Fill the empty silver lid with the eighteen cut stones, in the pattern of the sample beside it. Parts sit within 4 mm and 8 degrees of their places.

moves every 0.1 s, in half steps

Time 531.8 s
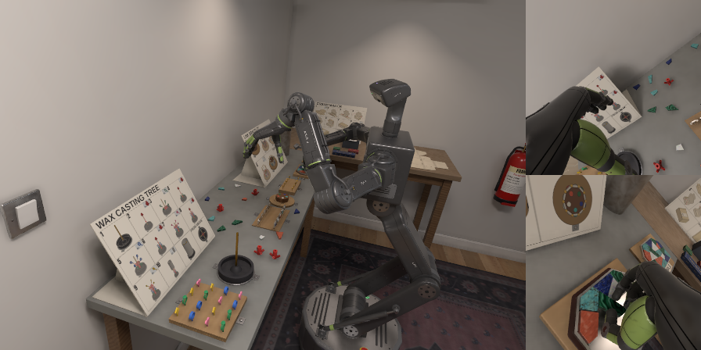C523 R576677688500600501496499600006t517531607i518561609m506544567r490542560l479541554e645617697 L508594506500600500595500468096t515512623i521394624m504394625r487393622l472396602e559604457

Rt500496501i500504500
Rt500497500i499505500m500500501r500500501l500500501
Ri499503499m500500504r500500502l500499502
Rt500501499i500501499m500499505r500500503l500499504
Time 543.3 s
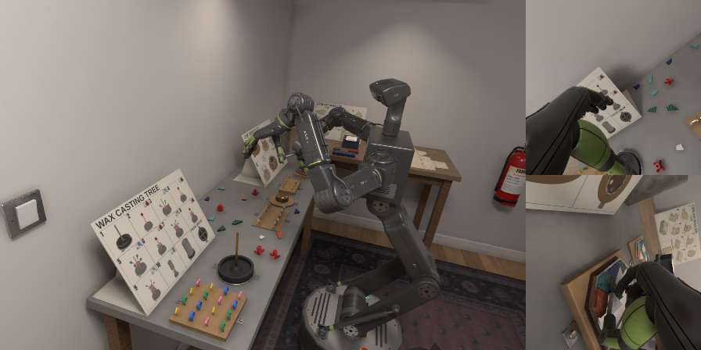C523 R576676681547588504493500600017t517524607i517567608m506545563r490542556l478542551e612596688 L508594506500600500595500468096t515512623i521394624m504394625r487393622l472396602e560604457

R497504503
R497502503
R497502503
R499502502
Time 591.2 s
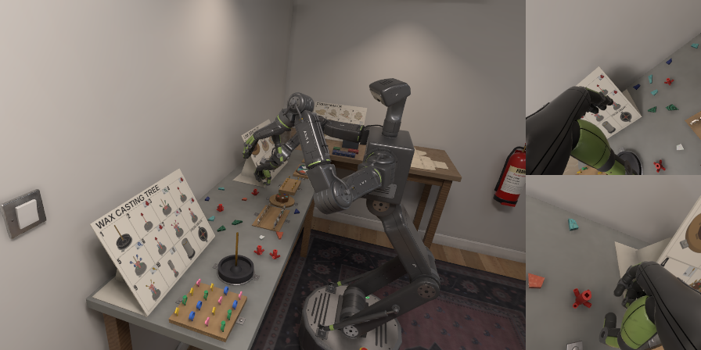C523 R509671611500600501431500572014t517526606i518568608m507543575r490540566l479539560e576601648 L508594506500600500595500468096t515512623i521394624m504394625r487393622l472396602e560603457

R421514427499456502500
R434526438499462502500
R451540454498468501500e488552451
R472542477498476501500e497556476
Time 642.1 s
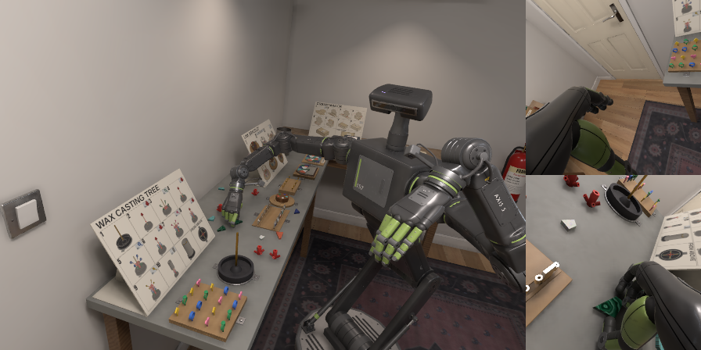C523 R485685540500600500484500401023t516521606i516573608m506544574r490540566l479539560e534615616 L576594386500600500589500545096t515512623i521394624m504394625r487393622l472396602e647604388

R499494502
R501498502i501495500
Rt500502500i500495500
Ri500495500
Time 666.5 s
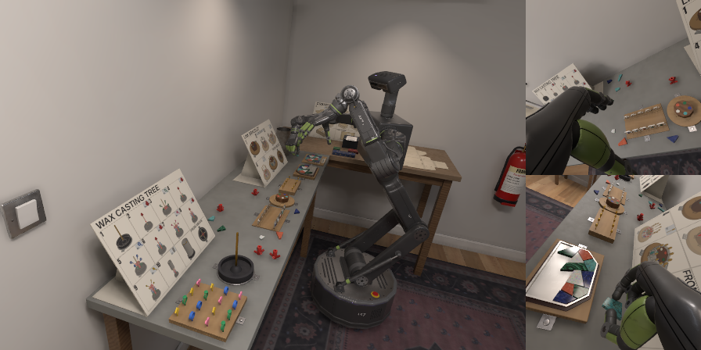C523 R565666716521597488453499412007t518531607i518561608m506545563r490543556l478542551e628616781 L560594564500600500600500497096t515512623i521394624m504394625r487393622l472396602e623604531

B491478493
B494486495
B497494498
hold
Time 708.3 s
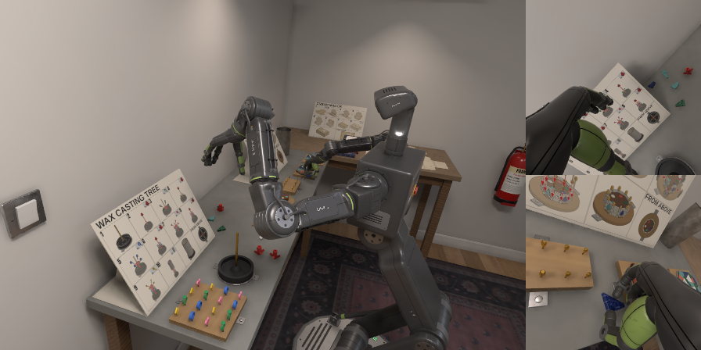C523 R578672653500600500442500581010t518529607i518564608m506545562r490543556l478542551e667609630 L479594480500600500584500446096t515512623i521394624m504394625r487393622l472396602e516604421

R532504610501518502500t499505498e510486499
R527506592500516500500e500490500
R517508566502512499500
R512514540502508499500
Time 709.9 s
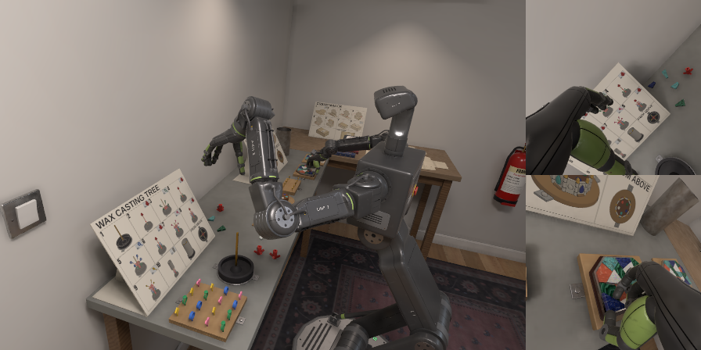C523 R583677672500600500450499586010t518529607i518564608m506545563r490543557l479541551e667609630 L479594480500600500584500446096t515512623i521394624m504394625r487393622l472396602e516604421

R499508504
R498506507
R496504507
R496504507
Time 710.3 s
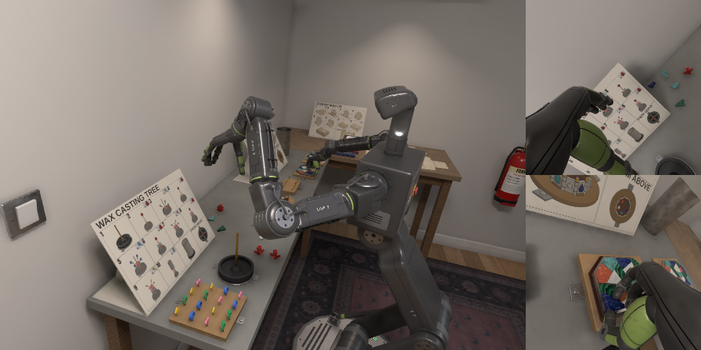C523 R583677673500600500450500586010t518529607i518564608m506545563r490543557l479541551e666609631 L479594480500600500584500446096t515512623i521394624m504394625r487393622l472396602e516604421

hold
hold
hold
hold
R501506502t499503499i501495498
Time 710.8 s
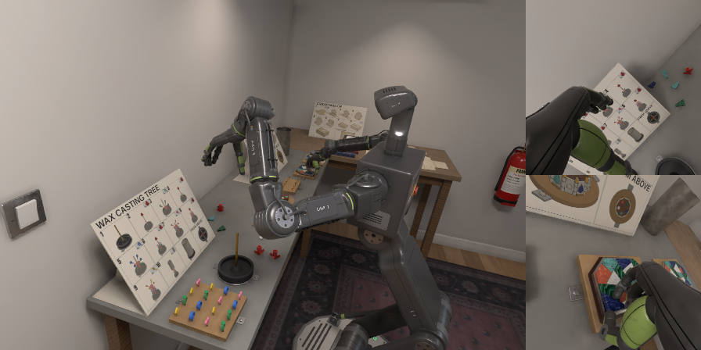C523 R583677673500600500450499586010t518529607i518564608m506545563r490543557l479541551e666609631 L479594480500600500584500446096t515512623i521394624m504394625r487393622l472396602e516604421

Rt500501499i501498499
Rt500499500i500501500
Rt500497500i499504500
Rt500496500
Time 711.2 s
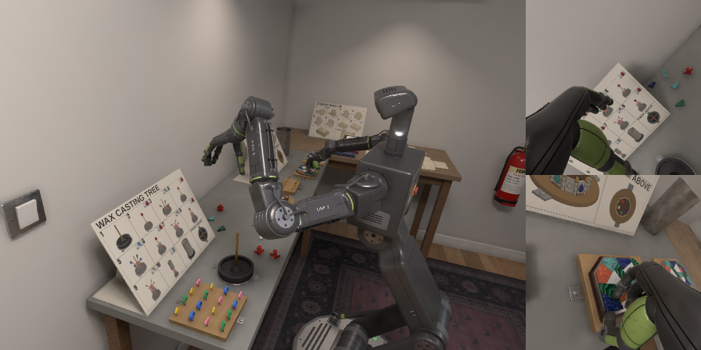C523 R583678673500600500450499586013t518527607i517566608m506545563r490543557l479541551e666610631 L479594480500600500584500446096t515512623i521394624m504394625r487393622l472396602e516604421

Rt500498500m500499504r500498502l500499502
Rt499500499m500499507r500498504l500498505
Ri500500499m500499507l500499504
Rm500500506
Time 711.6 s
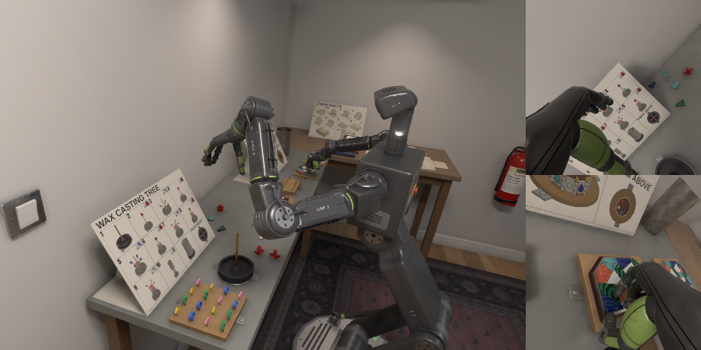C523 R583678673500600500450499586014t517526606i517567608m506543571r490541560l478540555e666610631 L479594480500600500584500446096t515512623i521394624m504394625r487393622l472396602e516604421

Rm500500504r500501504l500500502
hold
R499502504t500498500i500502500
R499490502499494498500m500500501r500500502l501500502
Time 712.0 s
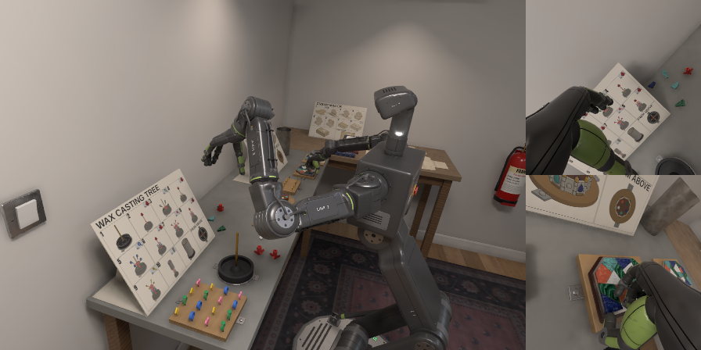C523 R583677673500600500449500586016t517525606i517568608m506543574r490542564l478540557e666609631 L479594480500600500584500446096t515512623i521394624m504394625r487393622l472396602e516604421

R499474502501484496500i500502500
R499458502503470495500r500499501
R499446502505458494500r500499501l500500501
R501434502508448491500
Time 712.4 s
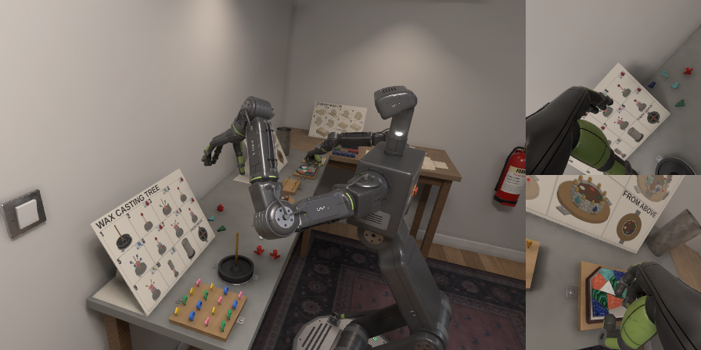C523 R583666673504600504429500570017t517524606i517570608m506543574r490541566l479539559e669607630 L479594480500600500584500446096t515512623i521394624m504394625r487393622l472396602e516604421

R500426500510440491500
R501424502510438493500
R501424502511438495500
R502424501511438495500
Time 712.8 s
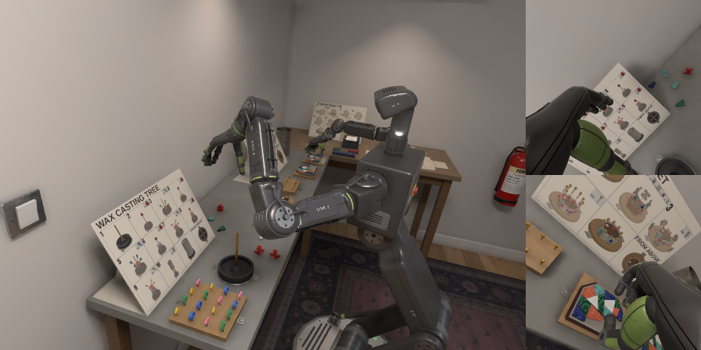C523 R583648673504599514405500530017t517524606i517570608m506543574r490540566l478539559e672605629 L479594480500600500584500446096t515512623i521394624m504394625r487393622l472396602e516604421

R505428503512438497500
R509440508512444499500
R514456513510452499500
R520478517508464500500
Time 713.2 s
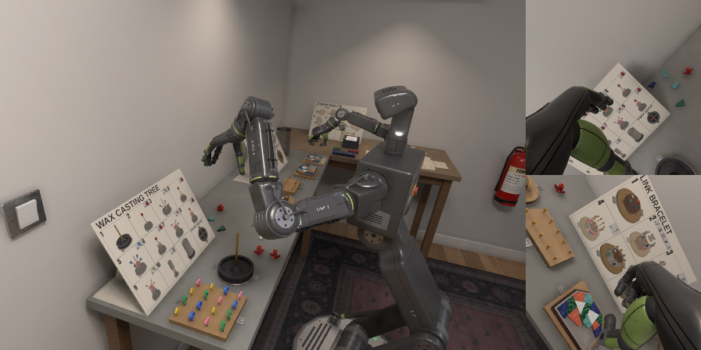C523 R585635675498597523400500491017t517524606i517570608m506543574r490540566l478539559e671603629 L479594480500600500584500446096t515512623i521394624m504394625r487393622l472396602e516604421

R518496518504476499500
R510504514502488499500
hold
hold
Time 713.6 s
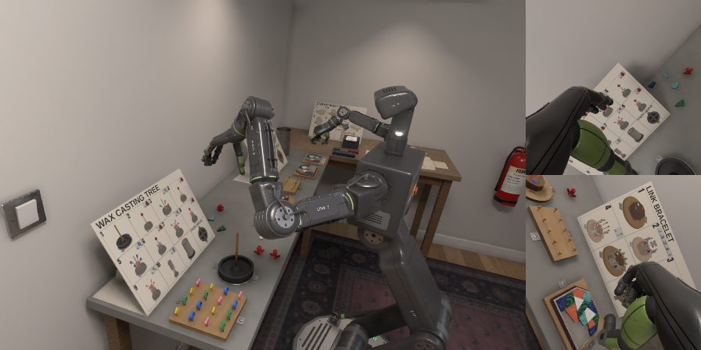C523 R587635677496597524401500483017t517524606i517570608m506543574r490540566l478539559e671603629 L479594480500600500584500446096t515512623i521394624m504394625r487393622l472396602e516604421

R501506502
hold
B500500505
B500500513
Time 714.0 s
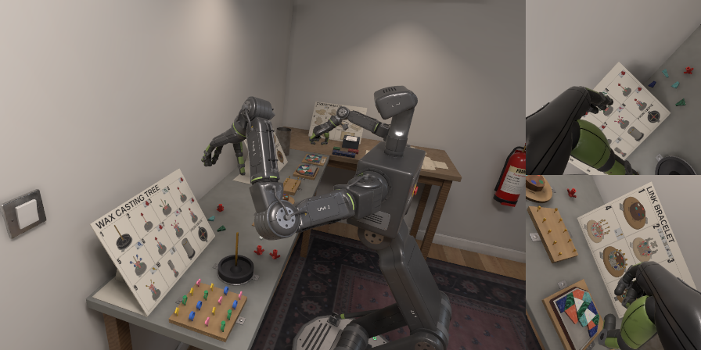C523 R586635676496597524402500482017t517524606i517570608m506543574r490540566l478539559e670603629 L479594478500600500585500447096t515512623i521394624m504394625r487393622l472396602e516604420

B500501523
B500501532
B500501540
B500500548
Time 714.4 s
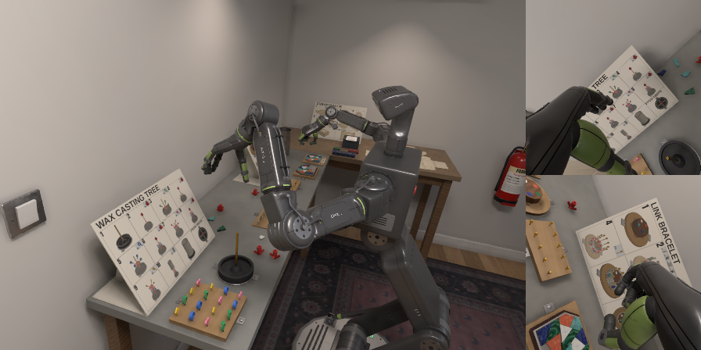C523 R567635671493597523404500472017t517524606i517570608m506543574r490540566l478539559e658603633 L482594463500600500590500456096t515512623i521394624m504394625r487393622l472396602e524604410

B500500555
B500500561
B501501567
B501501572
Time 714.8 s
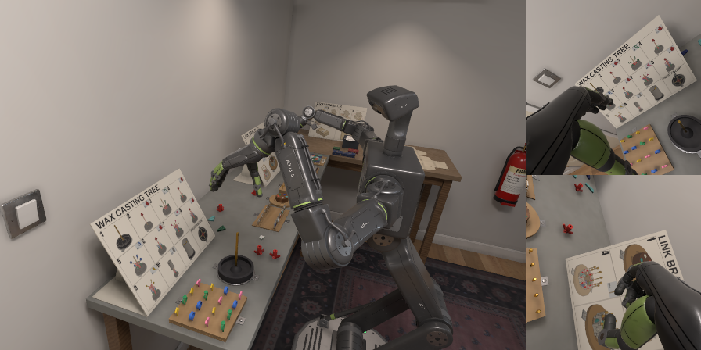C523 R535636658489597521411500454017t517524606i517570608m506543574r490540566l478539559e633603638 L492594438500600500597500474096t515512623i521394624m504394625r487393622l472396602e543604394

B500502576
B500502579
B500501580
B500501579
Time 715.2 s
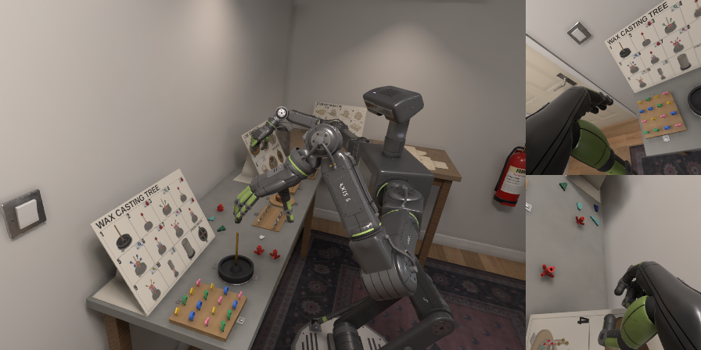C523 R500635631484597518425500434017t517524606i517570608m506543574r490540566l478539559e602603636 L512594406500600500600500499096t515512623i521394624m504394625r487393622l472396602e572604377

B500502579
B500502576
B500502573
B500502570
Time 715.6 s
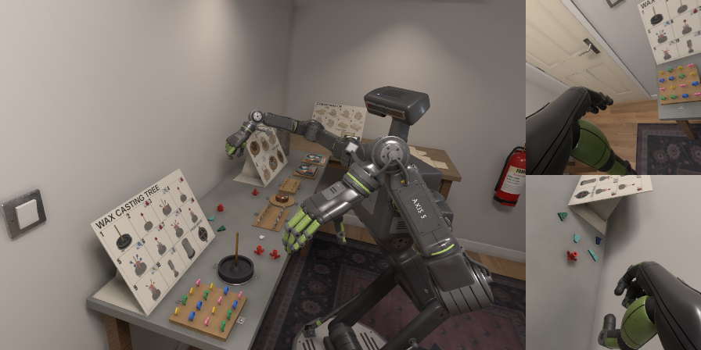C523 R473635600480597514442500418017t517524606i517570608m506543574r490540566l478539559e570603627 L537594384500600500598500522096t515512623i521394624m504394625r487393622l472396602e603604369

B500501565
B500501559
B500501551
B500501543
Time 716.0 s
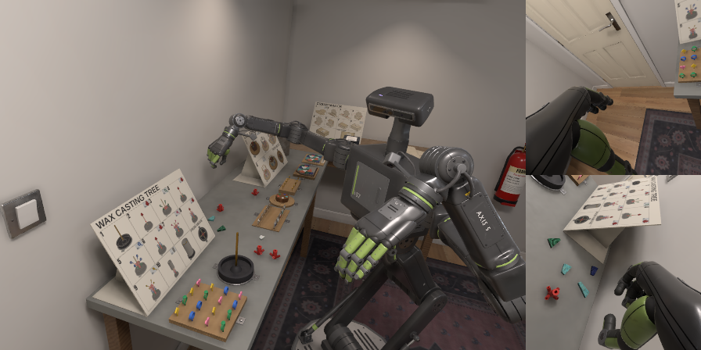C523 R459635572478597510457500410017t517524606i517570608m506543574r490540566l478539559e548603615 L558594371500600500592500538096t515512623i521394624m504394625r487393622l472396602e627604367

B500500536
B500500527
B500500518
B500500509
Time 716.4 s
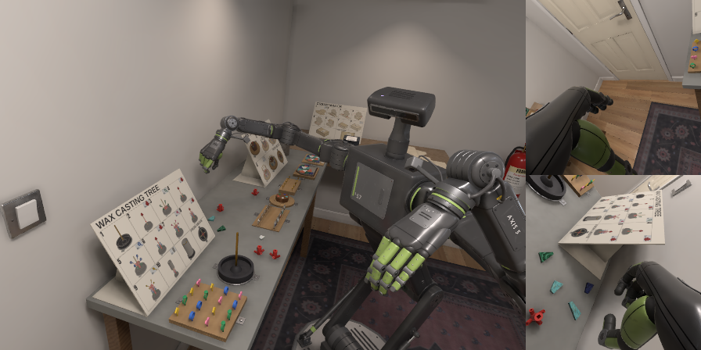C523 R454635560477597509464500407017t517524606i517570608m506543574r490540566l478539559e538603608 L568594366500600500589500545096t515512623i521394624m504394625r487393622l472396602e639604368

hold
hold
hold
hold
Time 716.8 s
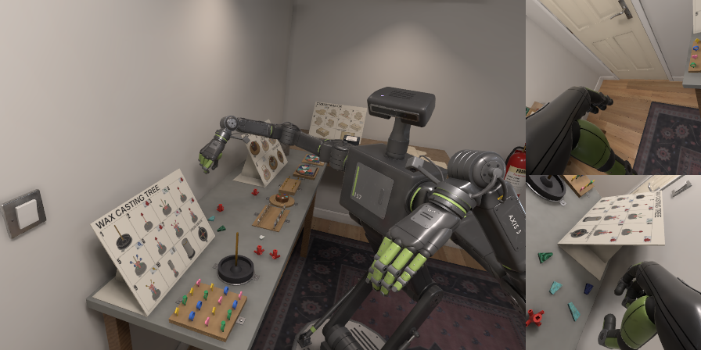C523 R454635560477597509464500407017t517524606i517570608m506543574r490540566l478539559e538603608 L568594366500600500589500545096t515512623i521394624m504394625r487393622l472396602e639604368

R484500496500498500500
R467504493
R453520489500496500500
R449542488500494500500
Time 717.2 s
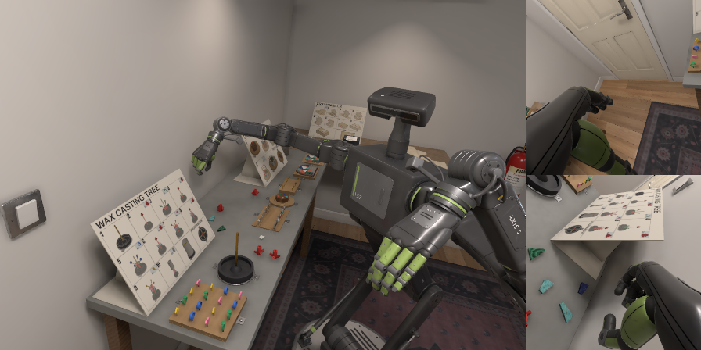C523 R445638558478597508467500406017t517524606i517570608m506543574r490540566l478539559e532603603 L568594366500600500589500545096t515512623i521394624m504394625r487393622l472396602e639604368

R464576492501492502500
R484604496501492502500
R496618501501492502500
R498618501501492502500
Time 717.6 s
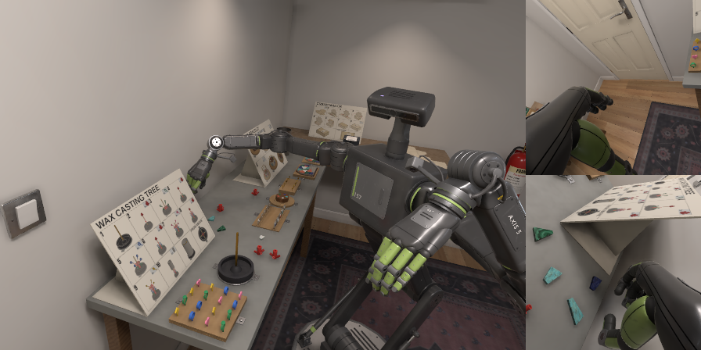C523 R441661557477597507473500404017t517524606i517570608m506543574r490540566l478539559e528609598 L568594366500600500589500545096t515512623i521394624m504394625r487393622l472396602e639604368

R498606501501492502500e487528483
R499590498498494501500e491522484
R502566499500496500500
R504546501501496502500
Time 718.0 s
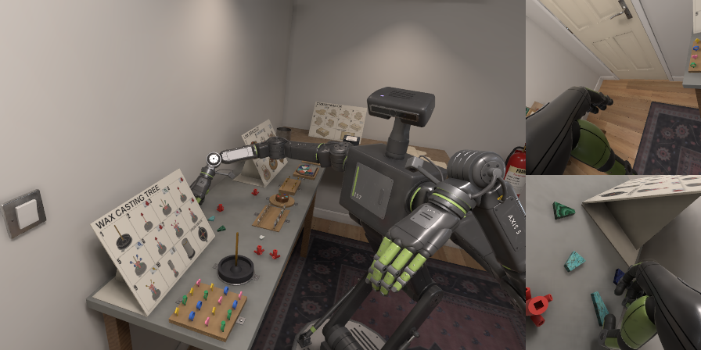C523 R441679557477597506477500403017t517524606i517570608m506543574r490540566l478539559e526616594 L568594366500600500589500545096t515512623i521394624m504394625r487393622l472396602e639604368

R502522501
R502508501500500500500
R502500499
hold
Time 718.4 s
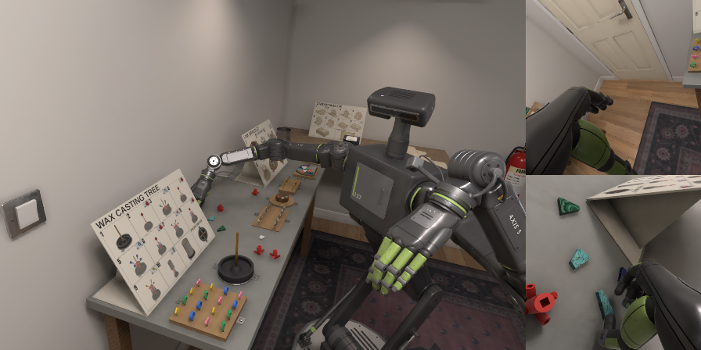C523 R441681557476597505478500403017t517524606i517570608m506543574r490540566l478539559e526617594 L568594366500600500589500545096t515512623i521394624m504394625r487393622l472396602e639604368

hold
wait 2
R506498498
hold
hold
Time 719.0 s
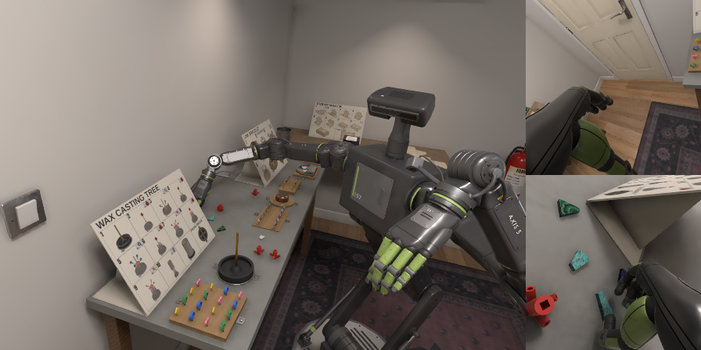C523 R442680557476597505478500403017t517524606i517570608m506543574r490540566l478539559e526617594 L568594366500600500589500545096t515512623i521394624m504394625r487393622l472396602e639604368

R502500501
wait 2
R502506501500502500500
R503510503500506500500
R503512503500506500500
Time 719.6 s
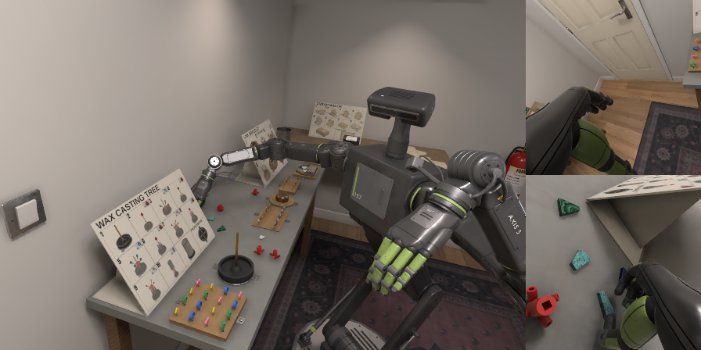C523 R442681557477597506476500403017t517524606i517570608m506543574r490540566l478539559e526617595 L568594366500600500589500545096t515512623i521394624m504394625r487393622l472396602e639604368

R501512504500504500500
R501512502
R502512499
R502512499
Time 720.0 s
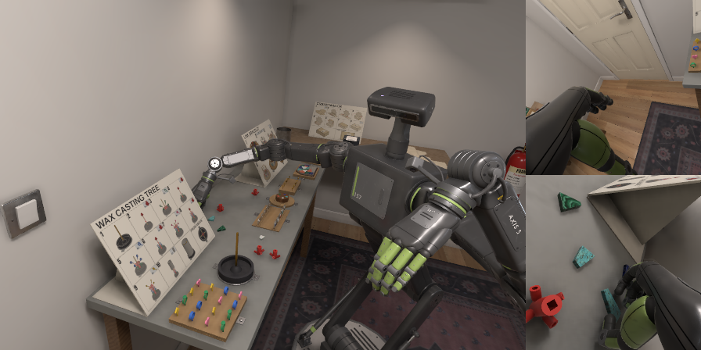C523 R442684557477597506474500403017t517524606i517570608m506543574r490540566l478539559e526618594 L568594366500600500589500545096t515512623i521394624m504394625r487393622l472396602e639604368

R502512501
R502510499
R502510499
R502500501
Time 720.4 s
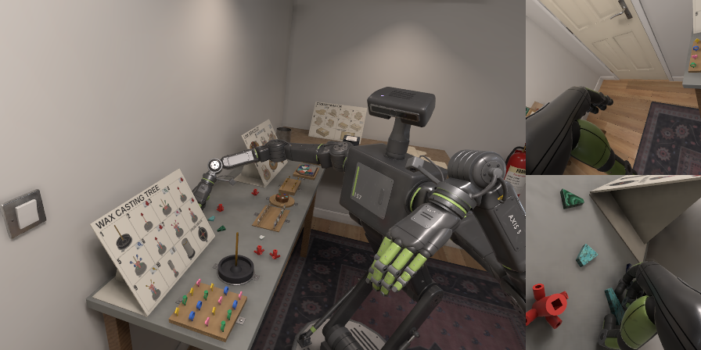C523 R442685557477597506474500403017t517524606i517569607m506543574r490540566l478539559e526619594 L569594366500600500589500545096t515512623i521394624m504394625r487393622l472396602e639604368

hold
R500500500
hold
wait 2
R500498500
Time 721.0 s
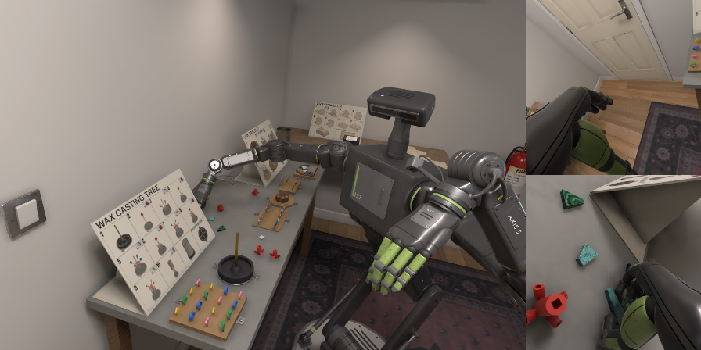C523 R442685557477597506474500403017t517524606i517570607m506543574r490540566l478539559e526618594 L568594366500600500589500545096t515512623i521394624m504394625r487393622l472396602e639604368

R498496499501502502500t500505500i500495500
hold
Ri500495500
Ri500495500
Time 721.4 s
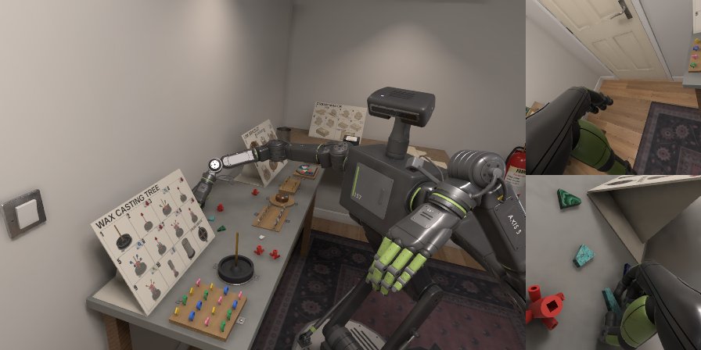C523 R441684557476597507473500404011t517528606i518565608m506543574r490540566l478539559e526618594 L568594366500600500589500545096t515512623i521394624m504394625r487393622l472396602e639604368

Rt500501500i500495500
Rt500502500i500495500
Rt500503500i500495500
Rt500500499i500499500
